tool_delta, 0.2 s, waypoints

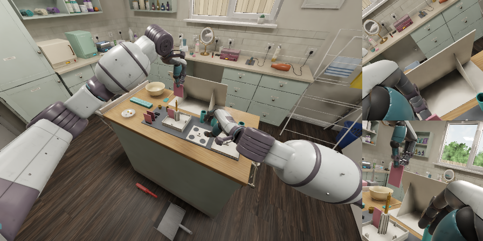R 125 445 437, -37 83 43, 7 -43 90, 50, tips 22 23 153, 30 94 155, 6 94 154. L -12 338 658, 0 100 1, -45 0 -89, 0, tips 22 -48 153, 30 -67 154, 6 -68 154. Base. Head 0 43. Camera 648, 0 68 73, 100 0 0

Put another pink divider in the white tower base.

R500500500500500500501t500499500i500500500m500500500 L530496529500500499500t501490497i500507497m500503498 B500500500
